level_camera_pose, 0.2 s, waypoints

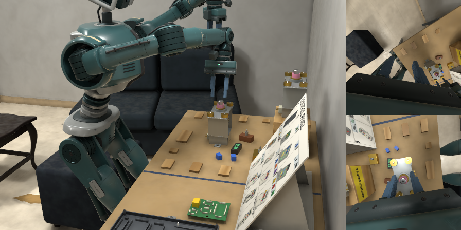R 155 457 1357, -8 95 -31, -97 -1 23, 34. L 167 309 1680, -1 100 1, 47 1 -88, 49. Base. Camera 649, -1 37 93, 100 3 0
R539614589492595469403499523034 L542577670499600501547501412049 B500500500

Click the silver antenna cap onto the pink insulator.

R533612580493596475400493501038
